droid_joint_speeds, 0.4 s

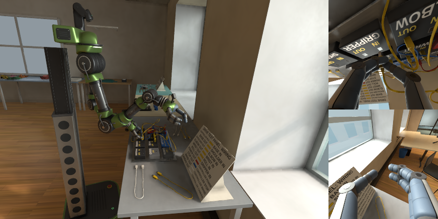R joints 37 8 126 -1 -63 100, 472 -634 427, 15 -93 -35, -98 -20 9, 24, tips 0 -21 145, 12 20 146, -12 20 147. L joints -63 -5 92 -64 -77 -49, 413 -108 81, 58 -32 -75, 66 72 21, 0, tips 0 6 142, 12 2 142, -12 -14 147. Torso joints 751. Base. Camera 80 -1294 738, 38 87 -32, 92 -39 5

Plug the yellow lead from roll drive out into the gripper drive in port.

[0.00, 0.00, 0.00, 0.00, 0.00, 0.00, 0.81, 0.000, 0.000, 0.000, 0.000, 0.000, 0.000, 0.000, 0.000, 0.000, 0.08, -0.11, 0.08, 0.07, 0.24, 0.00, 1.00, 0.000, 0.000, 0.000, 0.000, 0.000, 0.000, 0.000, 0.000, 0.000, 0.000, 0.000, 0.000, 0.000]
